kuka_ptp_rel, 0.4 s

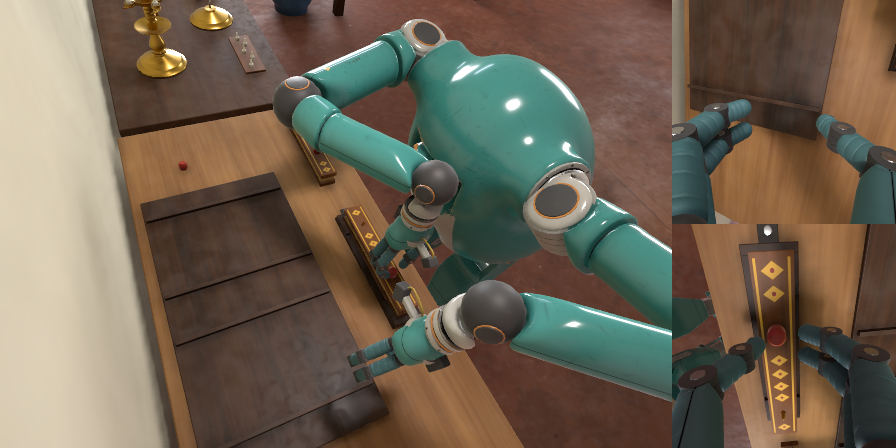R joints 115 14 -69 109 -93 97 -60, 292 129 93, 7 1 -100, 100 -2 7, 30, tips 0 -26 148, 12 21 147, -12 21 147. L joints 76 113 -45 134 -78 57 -129, 428 295 149, 35 -22 -91, -94 -8 -34, 58, tips 0 38 145, 12 -37 146, -12 -37 146. Torso joints 399. Base. Camera 644 445 793, -33 -51 -80, -91 41 11

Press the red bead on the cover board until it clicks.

R: PTP_REL {A1 -1.95, A2 -0.79, A3 -2.31, A4 0.46, A5 -2.03, A6 -1.56, A7 0.83}
R: GRIP(26.3)
R: SET_thumb({thumb_x 0.0, thumb_y 3.7, thumb_z -2.4})
L: GRIP(58.7)
